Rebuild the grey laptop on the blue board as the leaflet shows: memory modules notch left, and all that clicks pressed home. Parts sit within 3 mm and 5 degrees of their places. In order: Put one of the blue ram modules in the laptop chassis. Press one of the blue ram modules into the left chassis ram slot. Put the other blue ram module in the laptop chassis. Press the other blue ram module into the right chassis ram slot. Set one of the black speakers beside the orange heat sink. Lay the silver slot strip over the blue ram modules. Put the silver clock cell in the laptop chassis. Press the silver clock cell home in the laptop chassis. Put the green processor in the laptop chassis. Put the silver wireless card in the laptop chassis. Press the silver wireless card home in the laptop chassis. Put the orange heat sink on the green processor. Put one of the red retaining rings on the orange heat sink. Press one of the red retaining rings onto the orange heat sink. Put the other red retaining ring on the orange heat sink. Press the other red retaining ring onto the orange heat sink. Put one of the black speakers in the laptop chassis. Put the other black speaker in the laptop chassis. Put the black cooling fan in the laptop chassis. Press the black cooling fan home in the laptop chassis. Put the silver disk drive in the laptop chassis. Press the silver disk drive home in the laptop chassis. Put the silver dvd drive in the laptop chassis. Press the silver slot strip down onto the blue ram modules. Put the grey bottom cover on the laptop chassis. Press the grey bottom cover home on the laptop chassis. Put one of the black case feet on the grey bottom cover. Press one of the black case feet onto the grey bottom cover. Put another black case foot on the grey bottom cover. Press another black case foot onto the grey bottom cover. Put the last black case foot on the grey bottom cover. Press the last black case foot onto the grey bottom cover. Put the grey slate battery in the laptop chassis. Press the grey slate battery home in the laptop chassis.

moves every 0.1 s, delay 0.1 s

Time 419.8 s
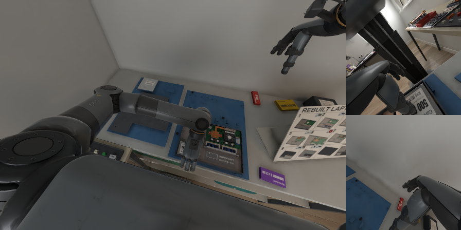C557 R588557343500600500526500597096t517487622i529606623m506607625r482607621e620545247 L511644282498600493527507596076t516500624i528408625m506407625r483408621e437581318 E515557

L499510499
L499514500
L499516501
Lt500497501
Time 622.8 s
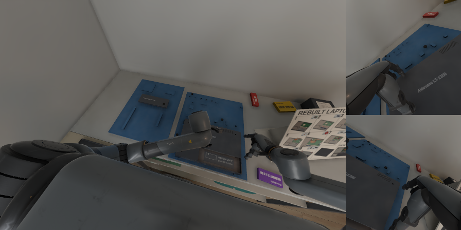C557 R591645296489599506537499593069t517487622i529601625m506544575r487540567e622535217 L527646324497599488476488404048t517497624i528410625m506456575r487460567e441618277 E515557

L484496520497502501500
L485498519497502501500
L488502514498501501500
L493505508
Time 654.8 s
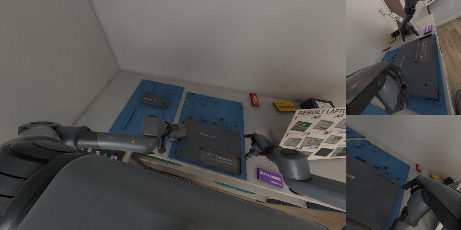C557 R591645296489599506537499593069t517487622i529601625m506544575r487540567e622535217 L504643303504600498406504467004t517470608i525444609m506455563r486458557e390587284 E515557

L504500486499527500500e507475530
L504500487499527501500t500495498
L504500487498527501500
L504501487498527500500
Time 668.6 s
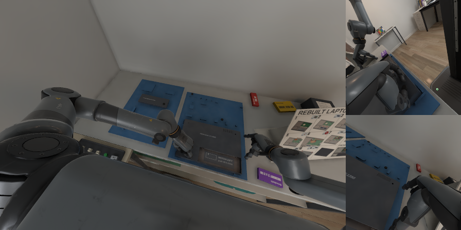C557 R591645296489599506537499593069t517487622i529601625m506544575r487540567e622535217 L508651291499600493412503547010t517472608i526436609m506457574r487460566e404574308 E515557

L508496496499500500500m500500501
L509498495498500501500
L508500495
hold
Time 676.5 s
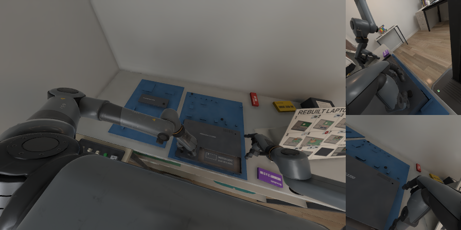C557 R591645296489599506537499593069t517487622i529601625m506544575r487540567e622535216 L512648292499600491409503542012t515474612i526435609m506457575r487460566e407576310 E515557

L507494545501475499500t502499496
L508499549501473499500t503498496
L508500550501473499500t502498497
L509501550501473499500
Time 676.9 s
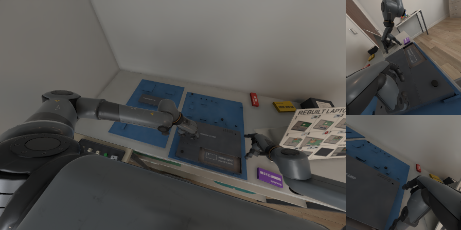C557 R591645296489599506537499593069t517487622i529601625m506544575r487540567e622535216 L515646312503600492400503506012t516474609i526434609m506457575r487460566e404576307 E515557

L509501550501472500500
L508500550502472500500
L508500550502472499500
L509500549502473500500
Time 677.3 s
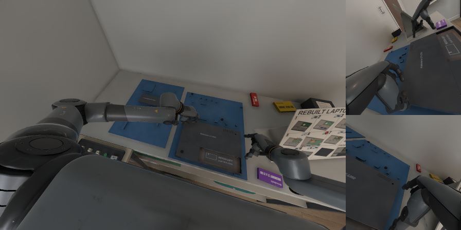C557 R591645296489599506537499593069t517487622i529601625m506544575r487540567e622535216 L519646334505600495407503464012t517473608i526434609m506457575r487460566e407584305 E515557

L509500549502473500500e523517501
L509500550502472500500
L509500551502472501500
L510500550501472501500
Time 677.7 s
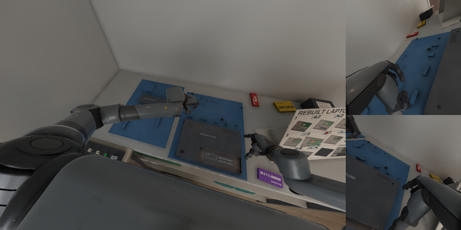C557 R591645296489599506537499593069t517487622i529601625m506544575r487540567e622535217 L522646356506600499429504429012t517473608i526434609m506457575r487460566e417591305 E515557

L510499550502472501500
L510499550502472501500e542502509
L510499549502473500500e546496511
L510499550502473501500e551492510
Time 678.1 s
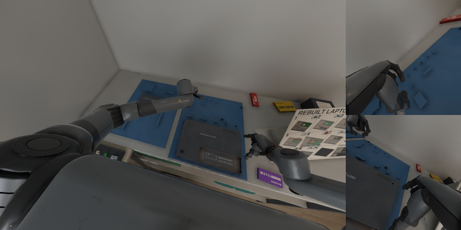C557 R591645296489599506537499593069t517487622i529601625m506544575r487540567e622535217 L526646378504600502465504407012t517473608i526434609m506457575r487460566e434595309 E515557

L509501549502474501500e556487509
L508508538501479501500
L506514526501485500500
L503516513502492500500
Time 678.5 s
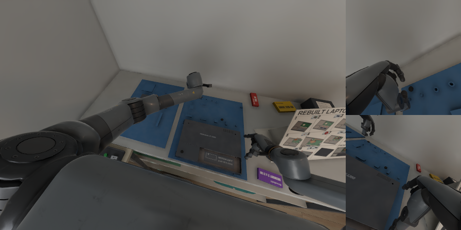C557 R591645296489599506537499593069t517487622i529601625m506544575r487540567e622535217 L529649397502600504499504400012t517473608i526434609m506457575r487460566e456590312 E515557

L501514504
L500508500
L500503500
L501501500500500500500
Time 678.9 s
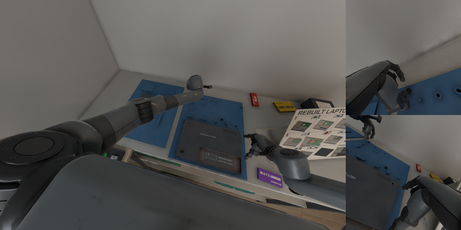C557 R591645296489599506537499593069t517487622i529601625m506544575r487540567e622535217 L529654399502600505503505400012t517473608i526434609m506457575r487460566e464589311 E515557

hold
hold
hold
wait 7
L498504499
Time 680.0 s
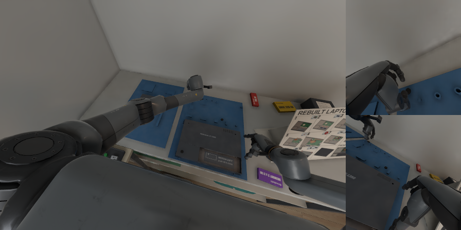C557 R591645296489599506537499593069t517487622i529601625m506544575r487540567e622535217 L529654399502600505503505400012t517473608i526434609m506457575r487460566e465589311 E515557

L498509498
L498511498
L499510499
L499509500
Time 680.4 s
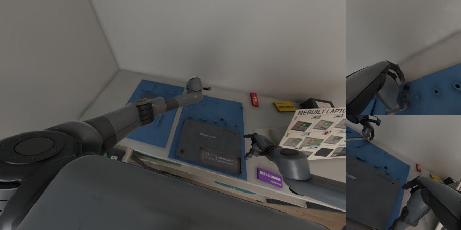C557 R591645296489599506537499593069t517487622i529601625m506544575r487540567e622535217 L529658398502600505503505400012t517473608i526434609m506457575r487460566e465590310 E515557

L499508500
hold
L500502500
hold
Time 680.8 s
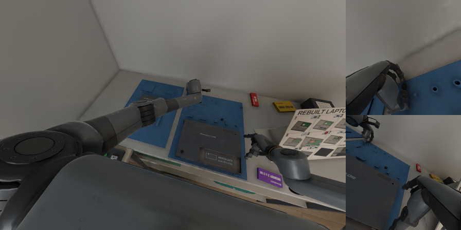C557 R591645296489599506537499593069t517487622i529601625m506544575r487540567e622535217 L528660399502600505503505400012t517473608i526434609m506457575r487460566e467590309 E515557

Lt501500500
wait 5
L501501500
L502500500t501498501i500503500
Lt500495501i499505500
Lt500496500
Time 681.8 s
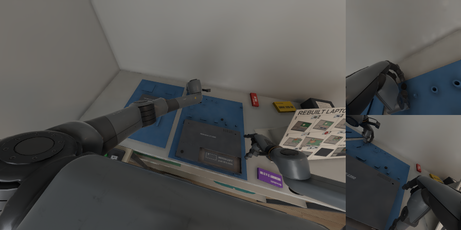C557 R591645296489599506537499593069t517487622i529601625m506544575r487540567e622536217 L529660399502600505503505400010t517472608i526435609m506457575r487460566e467590309 E515557

Li499505500
L499501500t500498500i499505500
Li499505500
Lt500503500i500501499
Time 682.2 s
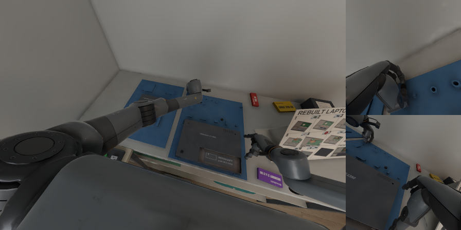C557 R591645296489599506537499593069t517487622i529601625m506544575r487540567e622535217 L529660398502600505503505400004t517469608i525441610m506457575r487460566e467590309 E515557

Lt500500499i500502498m500500499r500500499
Lt501497498i500504497m500500497r500500497
Li500503498
Lt501495499i500504499m500500497r500500497
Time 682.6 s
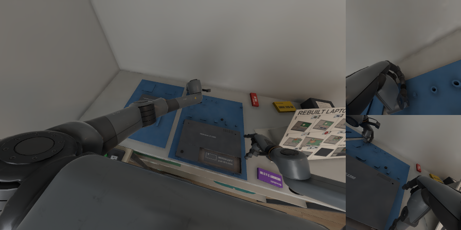C557 R591645296489599506537499593069t517487622i529601625m506544575r487540567e622535217 L529660398502600505503505400004t517469607i525443608m506456573r487460565e467590309 E515557

Lm500500497r500500497
Lm500500497
Li500504499m500500497r500500497
Lm500500497r500500497
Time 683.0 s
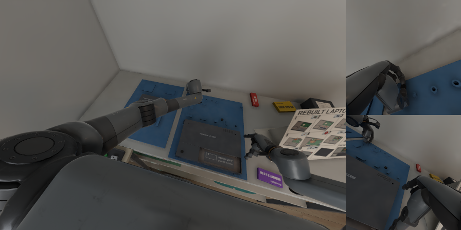C557 R591645296489599506537499593069t517487622i529601625m506544575r487540567e622535217 L529660398502600505503505400003t517469607i525443609m506456570r487460561e467590309 E515557

hold
Li500504498m500500497r500499498
hold
hold
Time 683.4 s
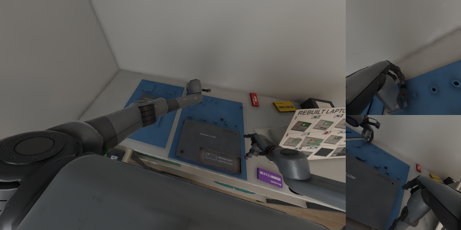C557 R591645296489599506537499593069t517487622i529601625m506544575r487540567e622535217 L529660398502600505503505400003t517469607i525443609m506456566r487459558e467590309 E515557

Lm500499498r500499499
hold
L500500500
L500497500
L500493500
L500492500
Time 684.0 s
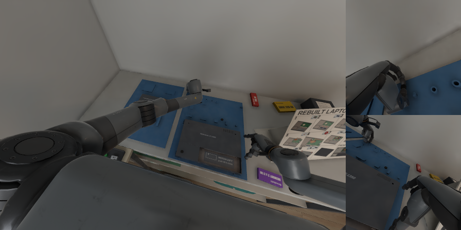C557 R591645296489599506537499593069t517487622i529601625m506544575r487540567e622535217 L529660398501600505503505400003t517469607i525443609m506455564r487458557e467590309 E515557

L500493500
L500495500
hold
hold
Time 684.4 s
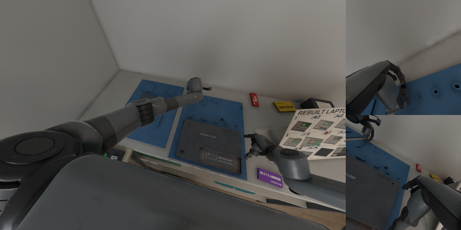C557 R591645296489599506537499593069t517487622i529601625m506544575r487540567e622535217 L529657398502600505503505400003t517469607i525443609m506455564r487458557e465590310 E515557

hold
hold
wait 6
L500491500
L499483497
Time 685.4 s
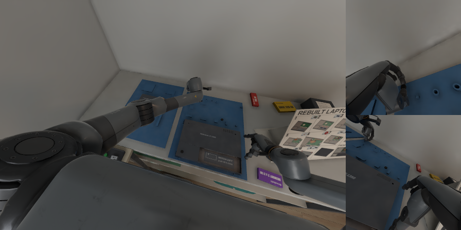C557 R591645296489599506537499593069t517487622i529601625m506544575r487540567e622535217 L529656398502600505503505400003t517469607i525443609m506455564r487458557e465590310 E515557

L497480486499498501500
L494481473499496501500e473509500
L492488461500495500500
L491496452500495500500
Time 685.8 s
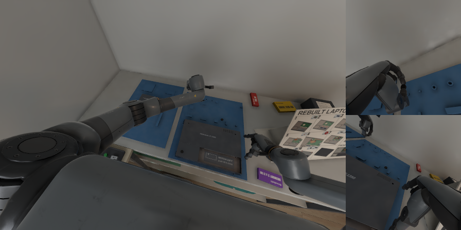C557 R591645296489599506537499593069t517487622i529601625m506544575r487540567e622535217 L527648390501600505507505400003t517469607i525443609m506455564r487458557e457592310 E515557

L490500448499494500500m500500499r500499499
L490501448499494500500e479519483
L491501448499494501500t500495498e482517483
L490501448499494501500e485517481
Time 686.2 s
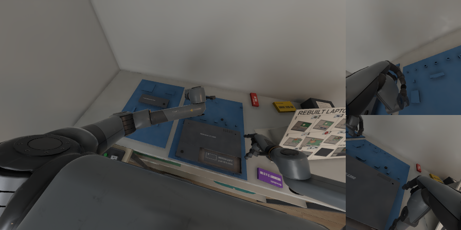C557 R591645296489599506537499593069t517487622i529601625m506544575r487540567e622535217 L523647368501600505515505401003t517469607i525443609m506455563r486457556e445601304 E515557

L490501448499494500500e488516479
L491502448499494500500e490515479
L491502451499494501500e493514480
L492502456499495501500e495512482
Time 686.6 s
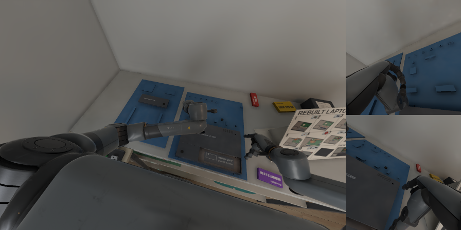C557 R591645296489599506537499593069t517487622i529601625m506544575r487540567e622535217 L519647346500600505524505403003t516468607i525443609m506455563r486457556e439608295 E515557

L495503469500496501500
L497506481
L499505491499499500500t502496499i500503499
Lt502498499i500502500m500500502r500501501
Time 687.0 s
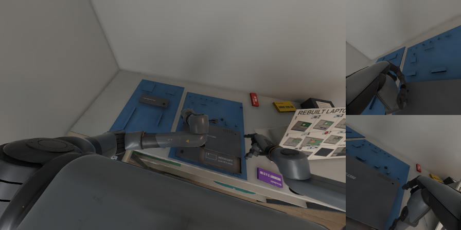C557 R591645296489599506537499593069t517487622i529601625m506544575r487540567e622535217 L517649334499600505529505404003t516468607i525443609m506455563r486457556e437612289 E515557

Lm500500503r500501503
Li500502499m500500504
Lr500501503
hold
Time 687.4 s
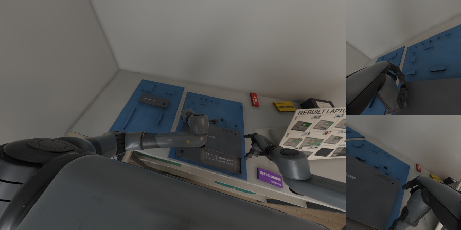C557 R591645296489599506537499593069t517487622i529601625m506544575r487540567e622535217 L517649334500600505529505404003t517469607i525443610m506455566r487458559e437612288 E515557

hold
Lm500501501r500500501
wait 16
L500503500
L500505500
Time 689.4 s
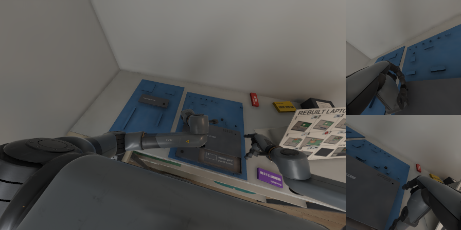C557 R591645296489599506537499593069t517487622i529601625m506544575r487540567e622535217 L517649334500600505529505404003t517469607i525443610m506456568r487459561e437612288 E515557

L500506500
L500506501
hold
hold
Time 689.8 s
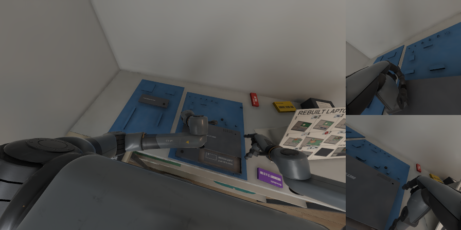C557 R591645296489599506537499593069t517487622i529601625m506544575r487540567e622535217 L517651334499600505529505404003t517469607i525443610m506456568r487459561e437612288 E515557

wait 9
Lt500499500i500503498m500500501
L500501500
L500502500
L500503499
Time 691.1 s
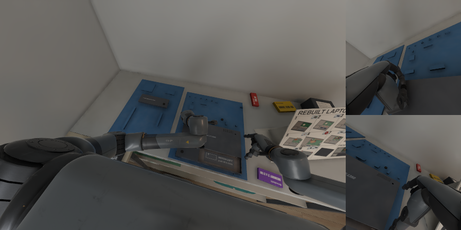C557 R591645296489599506537499593069t517487622i529601625m506544575r487540567e622535217 L517652334499600505529505404003t517469607i525443609m506456569r487459561e437612288 E515557

L500503499
L500503500
hold
Li500501500
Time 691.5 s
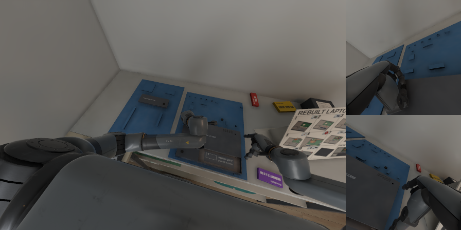C557 R591645296489599506537499593069t517487622i529601625m506544575r487540567e622535217 L517653334500600505529505404003t516469607i525443609m506456569r487459561e437613288 E515557

Lt500499500
Lt500501500i500499500
Lt500502500i500499499
Lt500503500i500498499
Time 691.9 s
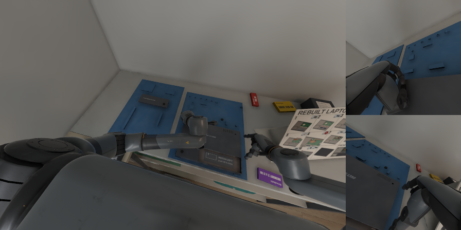C557 R591645296489599506537499593069t517487622i529601625m506544575r487540567e622535217 L517653334500600505529505404004t516469607i525443609m506456569r487459561e437613288 E515557

Lt500504501i500497500
Lt500505501i500496500
Lt500505501
Lt500505502
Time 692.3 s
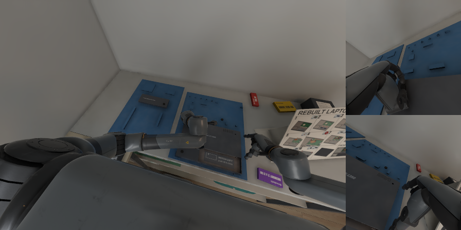C557 R591645296489599506537499593069t517487622i529601625m506544575r487540567e622535217 L517653334500600505529505404007t516471606i525440609m506456569r487459561e437613287 E515557

Lt500505502
Lt500504501
Lt500504501
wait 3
Lt500502501
hold
hold
L500496499
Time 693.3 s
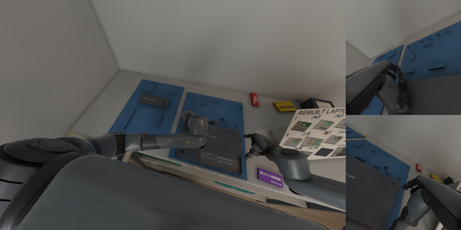C557 R591645296489599506537499593069t517487622i529601625m506544575r487540567e622535217 L517653334500600505529504404012t517475606i525438609m506456569r487459561e437613288 E515557

L500491500t500502500
L499491504501500498500t500498500i500498500m500500502r500500502
L498495508501500497500t500495499m500500504r500501504
L497499510500500496500t501495499m500500504r500501504
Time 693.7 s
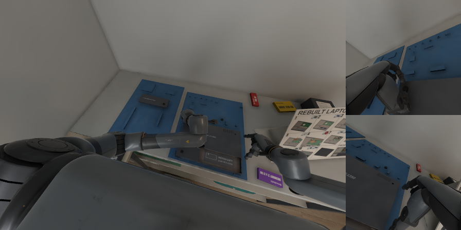C557 R591645296489599506537499593069t517487622i529601625m506544575r487540567e622535217 L517650335501600505529505404013t517476607i525437609m506456569r487459561e436612288 E515557

L497500510500500496500t501497500m500500504r500501504
L498501506t500499501
hold
Lt500500501
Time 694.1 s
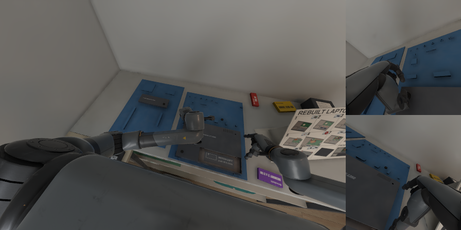C557 R591645296489599506537499593069t517487622i529601625m506544575r487540567e622535217 L516650338505600505529503404009t517472607i526436609m506457574r487460566e434612288 E515557

hold
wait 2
L500503500e498498502
L500507500
L500509500
